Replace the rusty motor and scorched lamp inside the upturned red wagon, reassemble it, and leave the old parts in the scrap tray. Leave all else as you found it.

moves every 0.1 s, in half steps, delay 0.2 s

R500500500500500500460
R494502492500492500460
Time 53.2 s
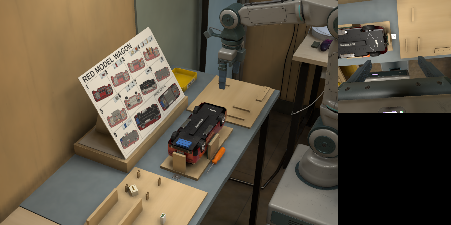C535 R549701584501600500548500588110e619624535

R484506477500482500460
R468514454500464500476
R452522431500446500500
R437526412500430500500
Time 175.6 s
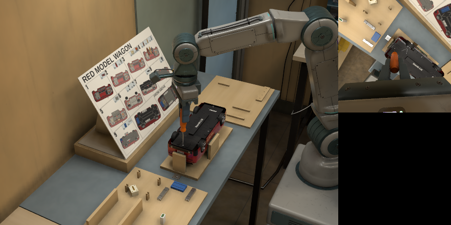C535 R509700526500600500452500587017e596628529

R498508501502376499500
R498508501502376499500
R498508501502376499500
R497508500502376499500
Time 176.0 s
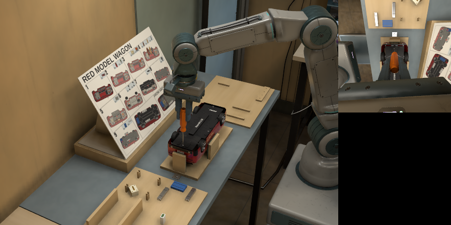C535 R508700526500600500401500517017e596628531

R497508500502376499500
R497508500502376499500
R499506498502384499500
R499500498502426499500
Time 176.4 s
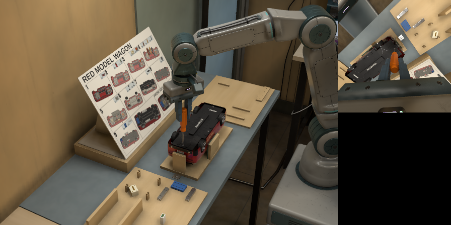C535 R508700526500600500425500433017e595628532

R500494500500478500500
R501492502500544500500
R503494503498594501500e503498487
R501498502498618501500
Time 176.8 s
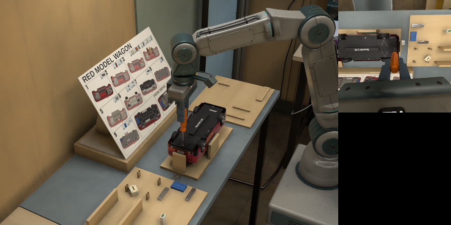C535 R508699526500600500456500410017e595628533

R502500499498622501500
R503500500500622500500
R503500500500622500500
R502498499498622501500
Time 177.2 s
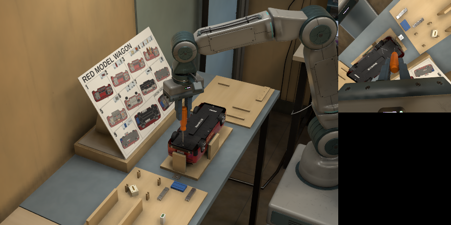C535 R508699526500600500403500474017e596628531

R502498499498622501500
R502500499498622501500
R502500499498622501500
R500500497498622501500
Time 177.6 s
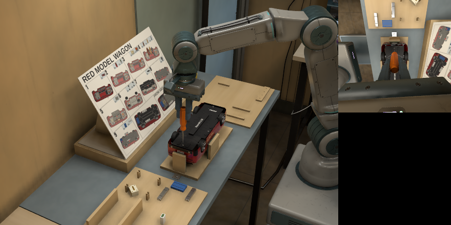C535 R509698526500600501419500559017e596628530

R500500497497624500500
R500500497497624500500
R500500500500622500500
R499498498500622500500
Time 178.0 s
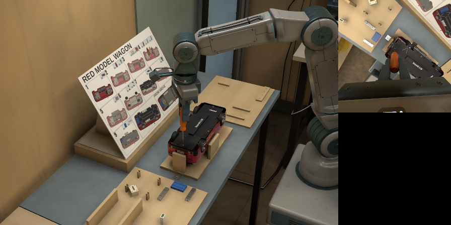C535 R509699525500600500485500599017e596628529

R497500500498622501500
R497500500498622501500
R500500500498624501500
R499500498498624501500e499500486
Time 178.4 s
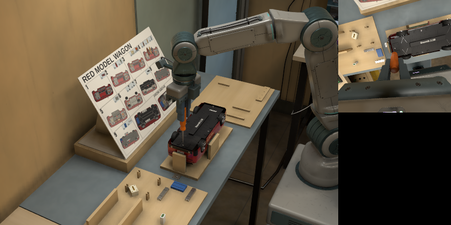C535 R508699525500600500575500566017e596628527

R498500501498622501500
R497500500500622500500
R498500501500624500500
R500502503498622501500
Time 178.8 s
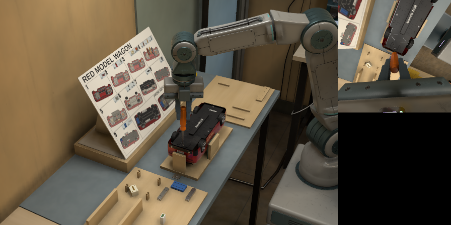C535 R508699525500600500600500493017e596628525

R500502503498614501500
R500506503500574500500
R500508500500520500500
R502506499500454500500
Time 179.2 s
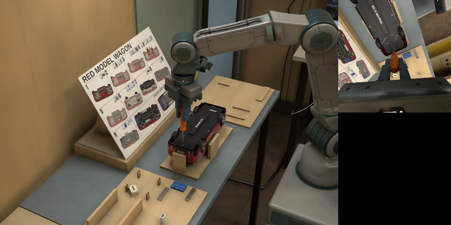C535 R508699526500600500552500415017e595628524

R502504499500404500500
R500504497502380499500
R502504499502376499500
R502504499502376499500
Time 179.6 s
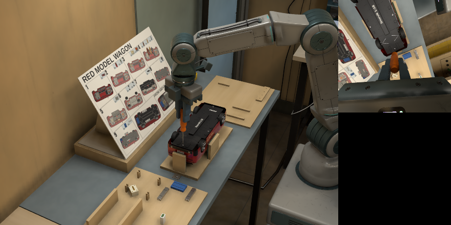C535 R508700525500600500581500442017e595628525

R503504500500376500500
R503504500502374499500
R501504502500374497500
R501504502500374497500
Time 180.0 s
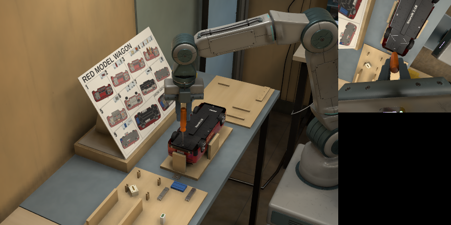C535 R508700525500600501599500516017e596628526

R501504502502376499500
R501504502502376499500
R501504502502374499500
R501504502502374499500
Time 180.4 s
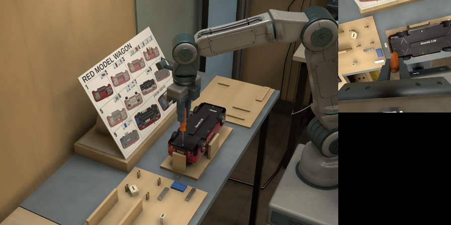C535 R509700525499600501539500592017e596628528

R501504502502376499500
R500504503502376499500
R500504503502374499500
R498504501502374499500
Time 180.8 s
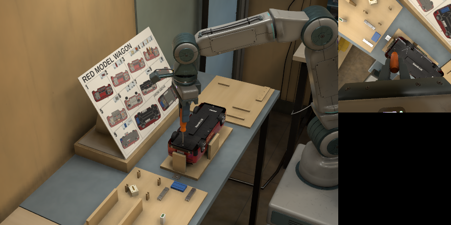C535 R509699526500600500452499588017e596628530

R498504501502374499500
R498504501502376499500
R498504501502376499500e497502500
R498506501502374499500
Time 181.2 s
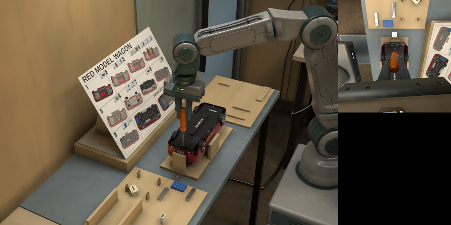C535 R508699526500600500401500517017e596628531

R497506500502374499500
R497506500502376499500
R497506500502384499500
R500506500500424500500
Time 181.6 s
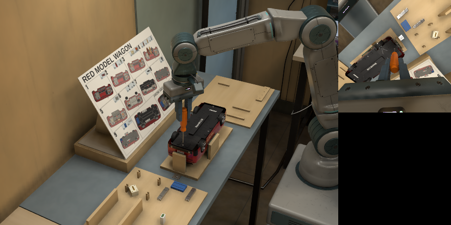C535 R508699526500600500425500433017e595628532

R500506500500470500500
hold
R498506501500498500500
hold
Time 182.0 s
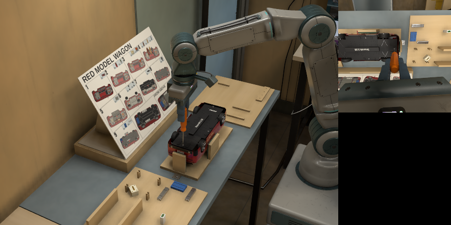C535 R508699526500600500461500408017e595628532

hold
R500498500
R500494500500506500500
R501492502500548500500
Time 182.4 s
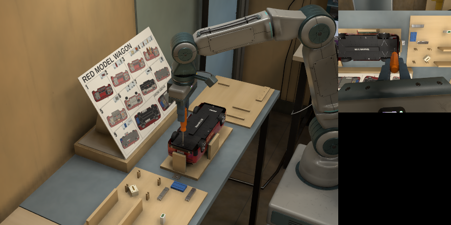C535 R508699526500600500461500408017e595628533

R501494502500596500500
R501498502498618501500
R503500500498622501500
R503500500498622501500
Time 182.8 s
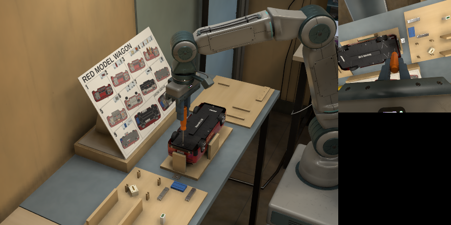C535 R508698526500600501424500435017e596628532

R502500499500622500500
R502500499500622500500
R503500500498622501500
R503500500498624501500
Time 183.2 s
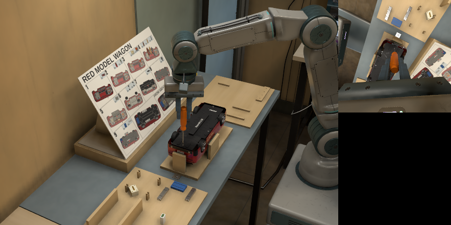C535 R508698526500600500400500507017e596628531

R502498499498624501500
R500498497500622500500
R500500497498622501500
R499500498498622501500e500500487
